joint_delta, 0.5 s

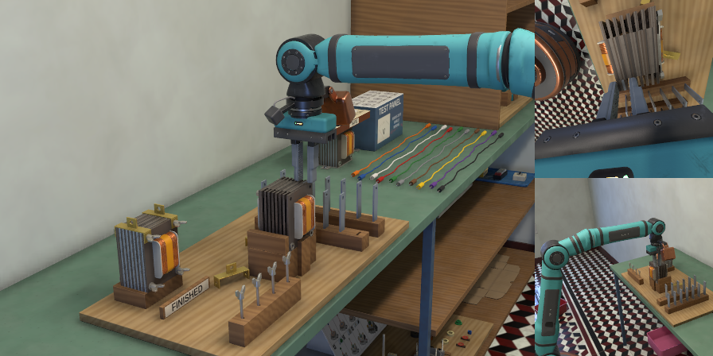R joints -9 12 81 1 87 90, 768 114 206, 0 1 -100, 99 15 0, 18. Base. Camera -61 1214 653, 61 -73 -31, -77 -64 -3

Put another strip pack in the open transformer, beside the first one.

R562491516495494438500 B500500500
